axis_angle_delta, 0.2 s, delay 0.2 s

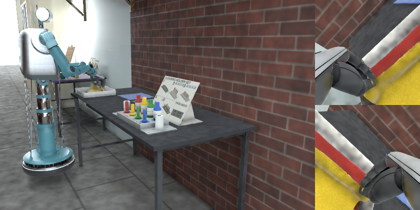R 516 -102 85, 6 0 -100, 100 -1 6, 0, tips 15 41 122, 19 57 125, 5 55 124. L 517 97 85, 6 0 -100, -100 1 -6, 0, tips 17 -45 122, 21 -58 125, 5 -53 123. Base. Camera -402 -2771 532, 49 84 -22, 87 -50 0

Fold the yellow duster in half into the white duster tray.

right position: 2.6 0.0 -1.7; rotation: -0.08 -1.00 -0.01 2.0; gripper: 0.0; thumb: 0.3 1.9 -0.9; index: 0.0 -1.6 -0.7; middle: 0.0 -0.5 -0.2
left position: 2.6 0.0 -1.7; rotation: -0.04 -1.00 -0.02 2.0; thumb: 0.1 -1.7 -0.8; index: -0.1 1.7 -0.7; middle: 0.0 0.3 -0.2
